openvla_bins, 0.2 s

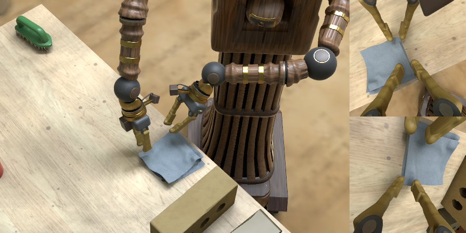R -91 80 1621, 18 75 64, 55 46 -70, 18. L -8 26 1656, -58 71 40, -50 -70 50, 18. Camera 1422, 1 -58 -82

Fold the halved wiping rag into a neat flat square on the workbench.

133 129 116 132 146 149 54 141 131 121 129 127 129 38
